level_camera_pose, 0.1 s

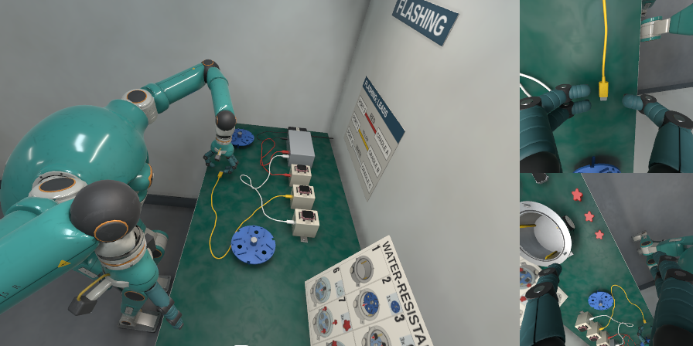R -155 491 207, -1 100 0, -89 0 46, 126, tips 0 -75 146, 12 74 147, -12 74 147. L -93 729 843, -9 100 2, -98 -10 20, 40, tips 0 29 130, 12 -28 131, -12 -28 131. Base. Camera 769, 7 65 75, 99 -10 0
R461623302499600500411500546126t500500500i500500500m500500500 L477682461491600502402490520040t500500500i500500500m500500500 B500500500

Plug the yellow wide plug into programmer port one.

L477685461491600501402491520040
